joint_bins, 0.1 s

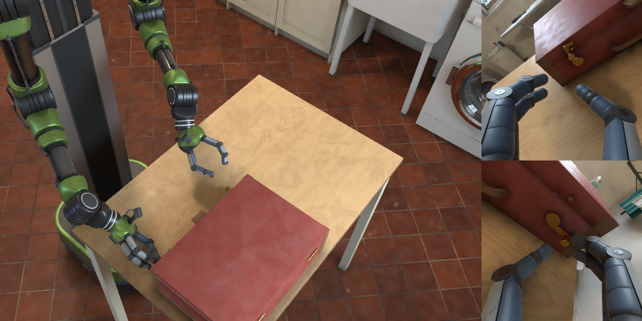R joints 21 -16 91 50 -57 -16, 513 -260 48, 95 0 -30, 21 -71 67, 28, tips 0 -23 146, 12 22 147, -12 22 147. L joints -27 -24 109 19 -42 50, 464 65 104, 91 -1 -41, -27 -78 -57, 39, tips 0 29 145, 12 -27 147, -12 -27 147. Torso joints 718. Base. Camera 1065 -647 1323, -36 50 -79, 77 63 5

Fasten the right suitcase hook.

128 128 128 128 128 128 56 128 128 128 128 128 128 128 128 128 128 128 128 128 127 127 80 128 128 128 128 128 128 128 128 128 128 128 128 128
